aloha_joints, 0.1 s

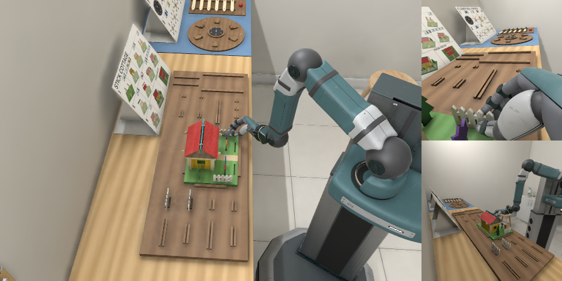R joints 106 65 114 -60 61, -60 -553 61, 35 -67 -65, -87 -50 4, 9, tips 15 34 124, 21 58 125, 4 58 125. Torso joints 723. Base. Camera 871 -32 1258, -54 -36 -76, -56 83 1
[1.850, 1.137, 1.997, -1.045, 1.056, 0.09, 0.015, 0.034, 0.124, 0.021, 0.058, 0.125, 0.004, 0.058, 0.125, 0.723, 0.000, 0.000, 0.000]

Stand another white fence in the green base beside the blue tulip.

[1.849, 1.137, 1.997, -1.045, 1.056, 0.17, 0.015, 0.031, 0.124, 0.022, 0.062, 0.125, 0.004, 0.062, 0.125, 0.723, 0.000, 0.000, 0.000]
